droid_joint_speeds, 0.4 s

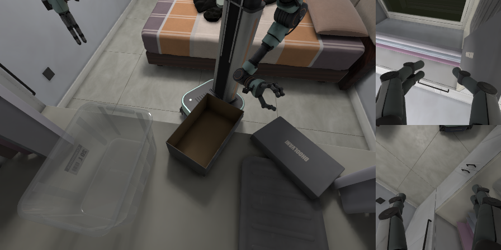R joints 58 0 58 0 -115 -90, 656 -238 314, 0 0 -100, 0 100 0, 126, tips 0 -75 146, 12 74 147, -12 74 147. L joints -44 2 88 76 93 -36, 103 473 143, 15 96 23, 16 20 -97, 55, tips 0 37 145, 12 -36 147, -12 -36 147. Torso joints 693. Camera 659 647 731, -27 -43 -86, -82 57 -3

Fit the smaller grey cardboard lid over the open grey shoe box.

[0.00, 0.00, 0.00, 0.00, 0.00, 0.00, 0.00, 0.000, 0.000, 0.000, 0.000, 0.000, 0.000, 0.000, 0.000, 0.000, 0.42, -0.01, -0.83, 0.03, 0.10, 0.41, 0.56, 0.000, 0.000, 0.000, 0.000, 0.000, 0.000, 0.000, 0.000, 0.000, 0.000]
